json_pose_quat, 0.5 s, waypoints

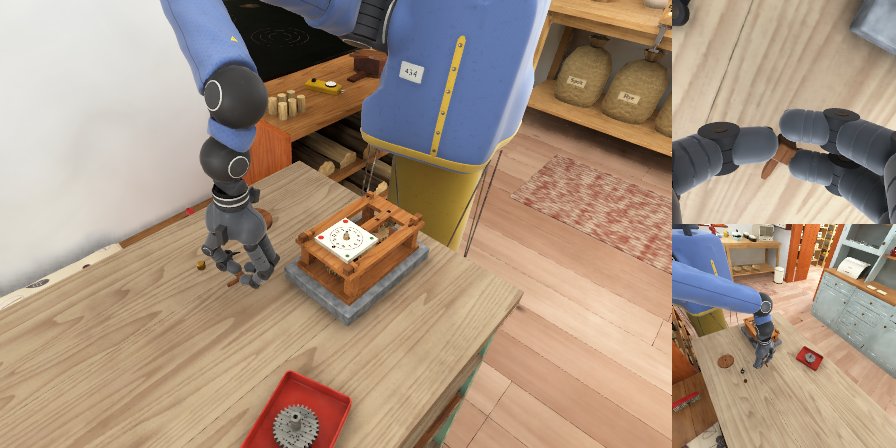R 790 -122 59, 1 1 -100, -13 99 1, 3, tips 0 -16 159, 15 6 158, -15 14 161. Base. Camera 1211 290 687, -67 -34 -65, -48 87 4
{"arm": {"position": [0.790, -0.122, 0.059], "rotation": [0.004, -0.066, 0.998, 0.003], "gripper": 0.003, "thumb": [0.000, -0.016, 0.159], "index": [0.015, 0.006, 0.158], "middle": [-0.015, 0.014, 0.161]}, "base": [0.000, 0.000, 0.000]}

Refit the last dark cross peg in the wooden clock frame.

{"arm": {"position": [0.741, -0.103, 0.146], "rotation": [0.002, -0.067, 0.998, 0.002], "gripper": 0.000, "thumb": [0.000, -0.010, 0.156], "middle": [-0.015, 0.005, 0.157]}}
